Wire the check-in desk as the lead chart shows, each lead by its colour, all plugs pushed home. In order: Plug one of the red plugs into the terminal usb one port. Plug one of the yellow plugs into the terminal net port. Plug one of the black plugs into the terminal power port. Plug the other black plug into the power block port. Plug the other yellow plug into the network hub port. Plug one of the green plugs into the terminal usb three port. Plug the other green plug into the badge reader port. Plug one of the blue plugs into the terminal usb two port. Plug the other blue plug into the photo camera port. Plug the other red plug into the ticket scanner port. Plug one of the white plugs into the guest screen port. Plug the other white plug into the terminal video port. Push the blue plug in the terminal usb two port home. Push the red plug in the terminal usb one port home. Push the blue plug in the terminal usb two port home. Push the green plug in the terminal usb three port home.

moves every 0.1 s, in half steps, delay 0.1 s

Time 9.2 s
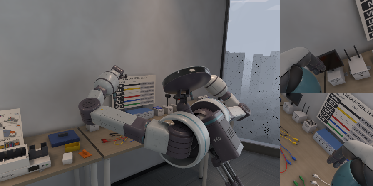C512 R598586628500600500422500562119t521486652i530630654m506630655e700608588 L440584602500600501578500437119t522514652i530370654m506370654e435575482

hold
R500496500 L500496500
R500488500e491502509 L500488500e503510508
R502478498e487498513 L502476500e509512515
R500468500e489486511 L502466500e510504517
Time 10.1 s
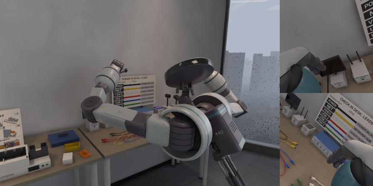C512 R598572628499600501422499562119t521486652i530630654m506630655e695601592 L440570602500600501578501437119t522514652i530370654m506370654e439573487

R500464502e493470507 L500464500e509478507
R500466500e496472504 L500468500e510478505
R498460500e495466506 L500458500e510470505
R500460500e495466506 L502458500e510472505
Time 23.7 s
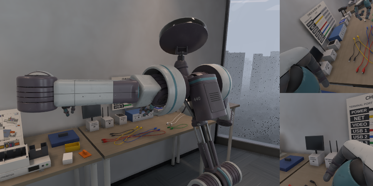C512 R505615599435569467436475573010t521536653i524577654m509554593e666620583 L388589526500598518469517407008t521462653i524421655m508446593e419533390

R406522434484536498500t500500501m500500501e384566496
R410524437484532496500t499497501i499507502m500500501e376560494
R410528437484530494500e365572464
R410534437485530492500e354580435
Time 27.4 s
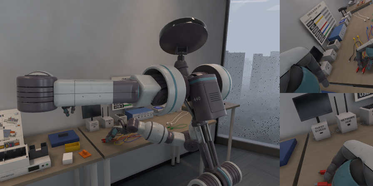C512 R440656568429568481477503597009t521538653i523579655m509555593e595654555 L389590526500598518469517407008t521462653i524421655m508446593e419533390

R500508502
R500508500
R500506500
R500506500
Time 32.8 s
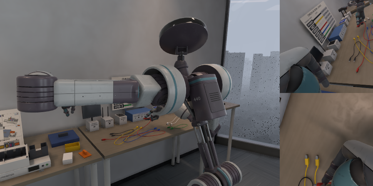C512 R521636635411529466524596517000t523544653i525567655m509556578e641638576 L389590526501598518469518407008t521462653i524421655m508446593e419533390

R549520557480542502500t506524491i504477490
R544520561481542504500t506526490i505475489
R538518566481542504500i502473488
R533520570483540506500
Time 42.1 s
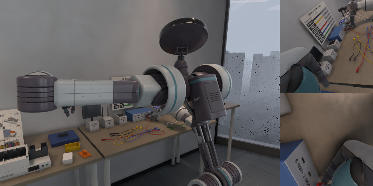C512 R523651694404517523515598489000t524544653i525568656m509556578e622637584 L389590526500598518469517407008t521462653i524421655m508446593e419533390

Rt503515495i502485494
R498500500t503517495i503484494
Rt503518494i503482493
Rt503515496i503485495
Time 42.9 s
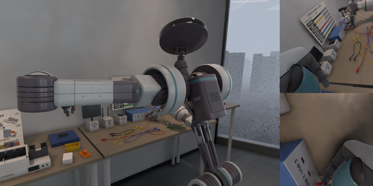C512 R523651694404516523514598489000t524544653i525568655m509556578e622637584 L389590526500598518469517407008t521462653i524421655m508446593e419533390

R497502506t503516495i503483494
R495500506502500496500t503518494i502480492
R493498505507500491500t504520493i503478491m500500499
R493496505507500489500t505523492i505476490
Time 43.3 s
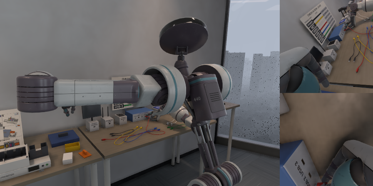C512 R523652695404515522512599488000t523545653i524568655m509556579e621637584 L389590526500598518469517407008t521462653i524421655m508446593e419533390

Rt505525490i505473488
R495500506498500502500
R495502506495500508500
Rt505524491
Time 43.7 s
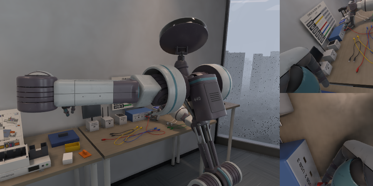C512 R523651695404518522516598490000t523546653i525568655m509556578e621637585 L389590526500598518469517407008t521462653i524421655m508446593e419533390

hold
R494500503
hold
R493502505502500504500t506528488i506469485
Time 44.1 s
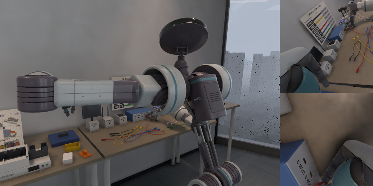C512 R523651695404516522514598489000t523546653i525568655m509556578e621637585 L389590526500598518469517407008t521462653i524421655m508446593e419533390

R493506507505500511500t506529488i506468485
R491506509503502510500
R491502509500502504500
R489496509498500496500
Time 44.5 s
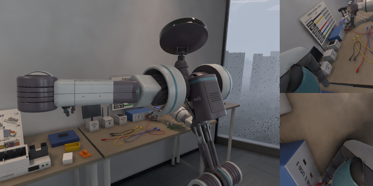C512 R523652695403511523509599490000t522546653i524568655m509556578e620638583 L389590526500598518469517407008t521462653i524421655m508446593e419533390

R489492509495500487500t507529488
R489492509493500485500
R489494511495500489500
R489498509500500498500
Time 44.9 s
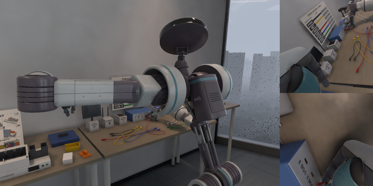C512 R522651696404519522517598486000t523546653i524568655m509556578e619635587 L389589526500598518469517407008t521462653i524421655m508446593e419533390

R489502509503500506500
R491502507505502509500
R491500507503502506500
hold
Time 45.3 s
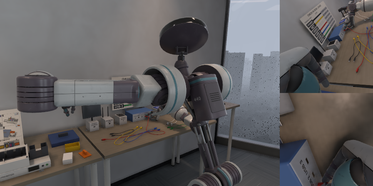C512 R522652696404516522514598488000t522546653i524568655m509556578e619637586 L389590526500598518469517407008t521462653i524421655m508446593e419533390

hold
R493498505t506522492i505475490 L511506513
Rt502508498i501491497 L527512527500504502500
R494498503t500499500i500500499 L548520545497514510500
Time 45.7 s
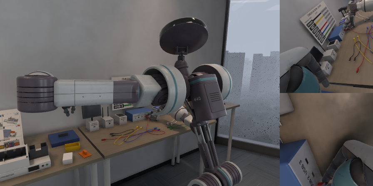C512 R522652696404516523513598488000t522546653i524569656m509556578e619637585 L390590528500598518468517407008t521462653i524421655m508446593e418535391

Ri500501500 L566526559494524518500
R496496504t500499500 L574528566494534523500
R502494500t500499500 L576526566493542529500
R517494494t500497500i500501499 L572522562495546532500
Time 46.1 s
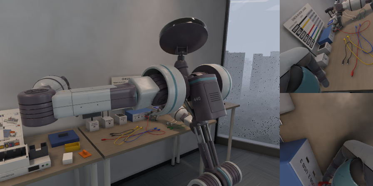C512 R521651696404515523513598488000t522545653i524572656m509556578e619637585 L402595538492598516452510413008t521462653i524421655m508446593e413550399

R535490487t500493500i499506498m500498503 L571522555495548532500e479578588
R565470474500498500500t500492500i499508498m500499505 L565520549495550532500
R582450464502494496500m500499510 L564518547495552532500
R567448469510480481500t500498500i500503500 L560520544497554532500
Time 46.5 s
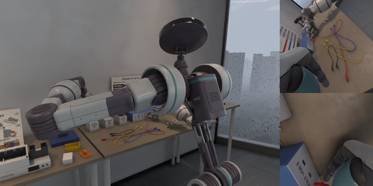C512 R529648694404515523513598488006t522539653i524577654m509554581e625637583 L416600551474595518424491436008t521462653i524421655m508446593e408568418

R540452482520464464500i500499501m500500504 L556520544497556534500
R523454492524454456500m500500503 L550522541497556534500
R519462494526450456500m500500503 L548522539499556532500
R517462494530450459500 L549518535499556532500
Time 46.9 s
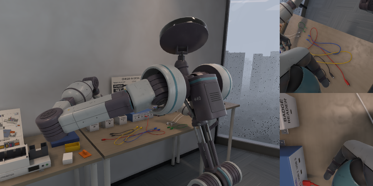C512 R540638688406535505535593506010t522537653i523580655m509554588e638628590 L427604561461587530409469472008t521462653i524421655m508446593e407577436

R517464492532450461500m500500503 L549516533499556534500
R517466494532448465500 L547516533501556534500
R515468493533448467500 L543518532501556534500
R513470491535448469500 L541518532501556534500
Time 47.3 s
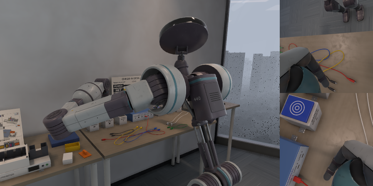C512 R544632686423562484551575543009t522537653i523579655m509554592e644616600 L437608569456576548416446510008t521462653i524421655m508446593e407582450

R513472489535446471500 L541518532500556536500e501502550
R515474489535446475500 L541516532500556536500
R517474490536446478500 L539516530500556536500
R517474488536444482500e554460499 L539516532502556536500
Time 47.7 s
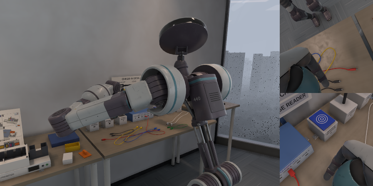C512 R548627683447582477539548579009t522537653i523579655m509554593e651607604 L446611577462565566445427540008t521462653i524421655m508446593e407583461

R518474486536444483500e559460494 L537516532502554536500
R520476486536444485500e561462488 L537516530502554538500
R520476486535442487500e566462483 L537516532502554540500
R522476484535442491500e568458479 L539516532502554540500
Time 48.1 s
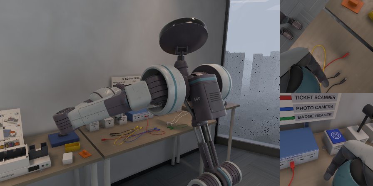C512 R554621680471595485501515599009t522537653i523579655m509554593e666596603 L456615586478554581494416554008t521462653i524421655m508446593e409584471

R524476484533440493500e573452473 L539516534502552540500
R526476484533440495500e575444471 L539516536502552540500
R528476485530440497500 L537516536502550542500
R532476481528438499500 L539518536504550543500
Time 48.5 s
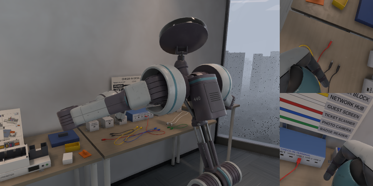C512 R558617678481598498462494593009t522537653i523579655m509554593e678588599 L464617593494549587535420548008t521462653i524421655m508446593e409583476

R534470481526438503500 L538516538504550543500
R536472482522442504500 L539516536504546541500e498462542
R538470484518444504500e553402477 L539516536504542539500e493432554
R542468484514446501500 L535518536504540539500e496420560
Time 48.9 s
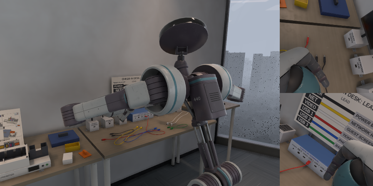C512 R566611673480597511422478559009t522537653i523579655m509554593e695565592 L474621602512549587576440523008t521462653i524421655m508446593e410575488

R546464484512450501500 L535520536502538538500e503418567
R552462479506452499500 L538522538502538538500e512416578
R565448472503452494500 L544524543504540541500e525408593
R571442469499460492500 L548534547504540543500e541406609
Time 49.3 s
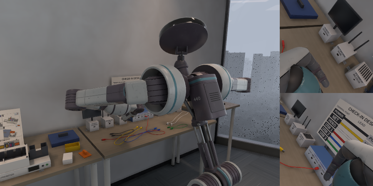C512 R577603669479597512406476524009t522537653i523579655m509554593e701547588 L483626611522552583594465497008t521462653i524421655m508446593e412557505

R567442471497474492500e515384475 L549542549504538543500e557424612
R557454476495486493500e511406473 L546552547502532536500e555470592
R540468482e509432475 L534564540502520522500
R521482488 L523564528501508510500
